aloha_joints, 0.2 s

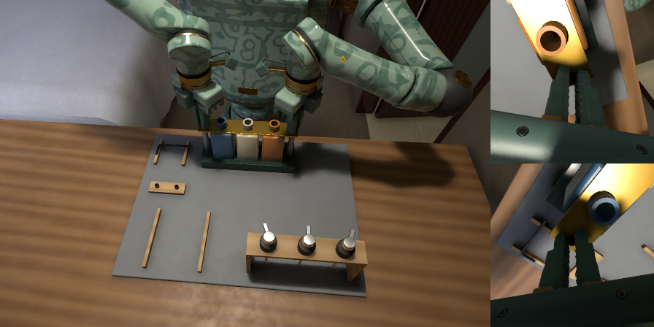R joints 140 15 -128 125 128 -60 138, 371 -71 149, 2 0 -100, 55 84 1, 9. L joints 80 39 -66 135 139 -139 -155, 352 140 149, 0 0 -100, -86 50 -1, 8. Torso joints 269. Base. Camera 853 119 695, -57 -11 -82, -17 99 -1
[1.397, 0.675, -1.157, 2.355, 2.423, -2.423, -2.703, 0.08, 2.442, 0.264, -2.229, 2.179, 2.237, -1.039, 2.412, 0.08, 0.269, 0.000, 0.000, 0.000]

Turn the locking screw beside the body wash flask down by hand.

[1.396, 0.676, -1.156, 2.356, 2.427, -2.428, -2.717, 0.00, 2.447, 0.261, -2.233, 2.177, 2.239, -1.038, 2.428, 0.00, 0.269, 0.000, 0.000, 0.000]
